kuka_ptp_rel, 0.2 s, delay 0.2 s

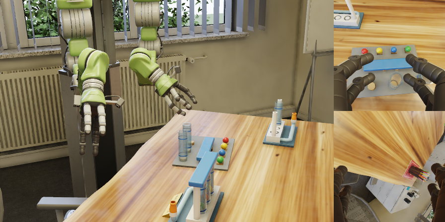R joints 30 -11 71 65 140 96 149, 556 -526 236, 50 -50 -71, 66 -30 68, 126, tips 18 -74 147, 18 74 147, -18 74 147, -18 -74 147. L joints -51 -17 58 80 91 123 -77, 487 -22 187, 69 27 -67, 37 -93 0, 49, tips 18 33 147, 18 -32 147, -18 -32 146, -18 32 147. Torso joints 650. Base. Camera 1360 -1113 652, -63 70 -33, 75 66 -3

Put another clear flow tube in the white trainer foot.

R: PTP_REL {A1 0.01, A2 -0.06, A3 0.03, A4 0.05, A5 0.01, A6 0.01, A7 -0.02}
L: PTP_REL {A1 0.55, A2 0.50, A3 -1.30, A4 -0.26, A5 1.37, A6 -1.78, A7 1.34}
L: GRIP(49.1)
